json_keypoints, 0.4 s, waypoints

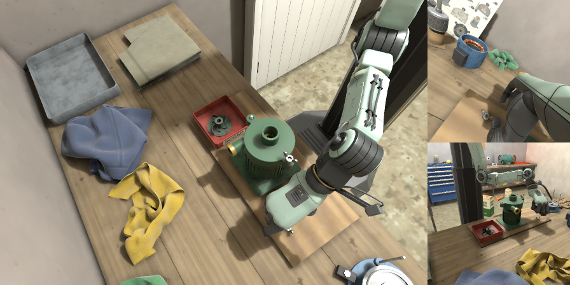R 563 278 59, -1 -1 -100, 100 -3 -1, 23, tips 22 27 129, 22 86 131, 8 52 89, -13 48 80. Camera 740 350 756, -16 -45 -88, -87 48 -8
{"arm": {"points": [564.0, 278.5, 178.7, 541.9, 278.6, 58.8, 584.7, 277.2, 58.5], "thumb": [22.0, 27.0, 128.8], "index": [22.4, 85.7, 130.6], "middle": [8.4, 52.1, 89.4], "ring": [-13.5, 48.3, 79.7]}}

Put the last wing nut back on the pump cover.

{"arm": {"points": [564.0, 279.4, 172.9, 542.6, 280.6, 52.9, 585.3, 279.1, 52.8], "thumb": [22.1, 26.8, 128.8], "index": [22.4, 85.8, 130.6], "middle": [8.3, 52.4, 89.7], "ring": [-13.5, 48.4, 80.0]}}
